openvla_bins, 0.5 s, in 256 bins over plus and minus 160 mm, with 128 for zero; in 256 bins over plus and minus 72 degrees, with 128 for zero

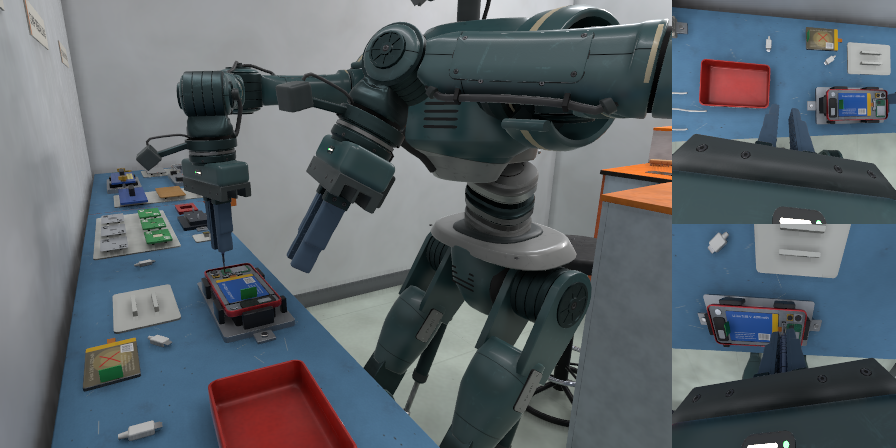R -169 26 655, 2 96 29, -69 -19 70, 9. L -34 31 451, -47 87 13, -25 -28 93, 16. Base. Camera 290, -2 -96 -28

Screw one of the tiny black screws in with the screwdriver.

128 132 129 127 88 115 0 128 128 128 128 128 128 36 128 128 128
